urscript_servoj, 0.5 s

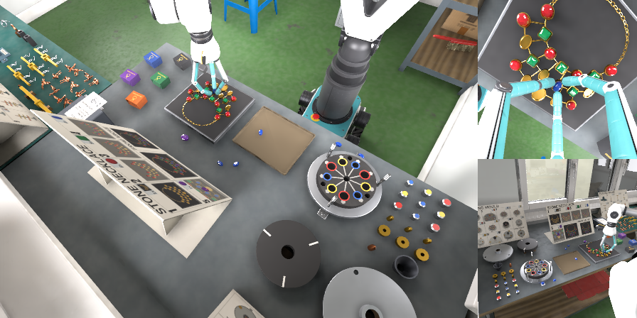R joints 100 82 -86 116 -90 92 -57, 448 -354 35, 0 0 -100, 2 -100 0, 16, tips 0 -11 200, 13 8 199, -15 9 199. Torso joints 187. Base. Camera 898 60 668, -37 -29 -88, -51 86 -7
servoj([1.7445, 1.4247, -1.5004, 2.0281, -1.5714, 1.5993, -0.9912])
rq_move(231)
set_thumb([0.000, -0.011, 0.200])
set_index([0.013, 0.008, 0.199])
set_middle([-0.015, 0.009, 0.199])
set_torso([0.187])
set_base([0.000, 0.000, 0.0000])

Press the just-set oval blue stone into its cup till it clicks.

servoj([1.7608, 1.4281, -1.4835, 2.0301, -1.5546, 1.6276, -0.9923])
rq_move(229)
set_thumb([0.000, -0.015, 0.200])
set_middle([-0.013, 0.007, 0.199])
set_base([0.000, 0.000, 0.0003])
